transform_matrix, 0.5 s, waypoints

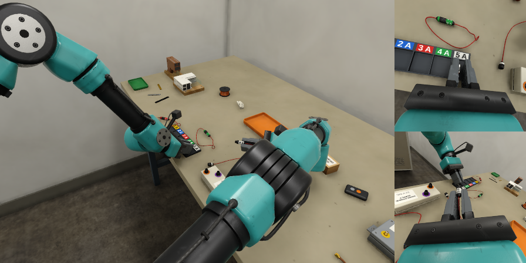R 752 -171 95, -24 97 -1, 84 21 50, 9. L 719 31 26, 74 -33 -59, -40 -91 0, 10. Camera 165 -393 600, 67 45 -59, 54 -84 -4
right matrix: -0.488 0.840 -0.238 0.752 -0.108 0.213 0.971 -0.171 0.866 0.499 -0.013 0.095; gripper: 0.009
left matrix: 0.540 -0.405 0.738 0.719 -0.238 -0.915 -0.327 0.031 0.807 0.001 -0.590 0.026; gripper: 0.010

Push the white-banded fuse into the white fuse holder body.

right matrix: -0.488 0.840 -0.237 0.752 -0.108 0.212 0.971 -0.171 0.866 0.500 -0.013 0.095; gripper: 0.000
left matrix: 0.540 -0.405 0.738 0.718 -0.239 -0.914 -0.327 0.031 0.807 0.001 -0.591 0.025; gripper: 0.000
